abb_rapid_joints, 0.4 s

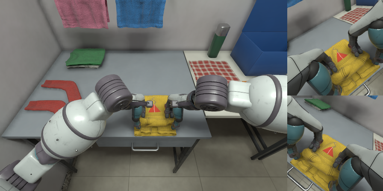R joints 98 59 -86 133 50 -70 73, 544 -121 830, -23 12 -97, 97 16 -21, 45, tips 21 25 153, 30 91 155, 6 90 154. L joints 57 28 -41 130 32 -102 52, 548 16 828, -22 -12 -97, -96 17 20, 45, tips 21 -25 153, 30 -91 154, 6 -90 155. Torso joints 405. Base. Head 0 49. Camera 225 0 1353, 66 0 -75, 0 -100 0
T_ROB_R: MoveAbsJ [97.6,58.9,-86.5,133.5,50.0,-70.0,73.5], vmax, fine, tool0;
T_ROB_R: g_MoveTo 45.0;
T_ROB_R: Set_thumb [21.2,25.3,153.3];
T_ROB_R: Set_index [29.7,90.9,155.0];
T_ROB_R: Set_middle [5.7,90.5,154.3];
T_ROB_L: MoveAbsJ [57.3,27.8,-41.3,130.3,31.6,-102.4,51.7], vmax, fine, tool0;
T_ROB_L: g_MoveTo 44.7;
T_ROB_L: Set_thumb [21.4,-25.3,153.0];
T_ROB_L: Set_index [29.7,-90.6,154.5];
T_ROB_L: Set_middle [6.0,-90.3,154.8];
Set_torso [404.8];
Set_base [0.0,0.0,0.0];
Set_head [-0.1,48.6];

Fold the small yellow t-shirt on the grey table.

T_ROB_R: MoveAbsJ [98.5,59.0,-87.4,134.2,53.3,-70.7,73.8], vmax, fine, tool0;
T_ROB_R: g_MoveTo 44.8;
T_ROB_R: Set_thumb [21.2,25.1,153.2];
T_ROB_R: Set_index [29.8,91.2,154.3];
T_ROB_R: Set_middle [5.7,90.8,154.4];
T_ROB_L: MoveAbsJ [56.8,27.4,-40.8,131.1,33.8,-105.0,52.8], vmax, fine, tool0;
T_ROB_L: g_MoveTo 44.5;
T_ROB_L: Set_thumb [21.3,-25.5,153.0];
T_ROB_L: Set_index [29.7,-90.3,154.4];
T_ROB_L: Set_middle [6.0,-90.4,154.8];
